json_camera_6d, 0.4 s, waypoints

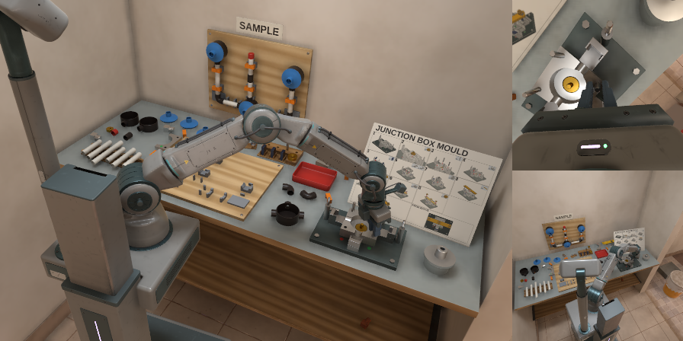R 372 186 1385, 19 75 63, 34 55 -76, 17. Base. Camera 1868, 4 -81 -58
{"arm": {"position": [0.372, 0.186, 1.385], "rotation": [0.921, -0.358, 0.153, 0.341, 0.553, -0.760], "gripper": 0.017}, "base": [0.000, 0.000, 0.000]}

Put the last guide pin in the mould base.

{"arm": {"position": [0.359, 0.118, 1.373], "rotation": [0.906, -0.381, 0.182, 0.380, 0.545, -0.747], "gripper": 0.017}, "base": [0.000, 0.000, 0.000]}
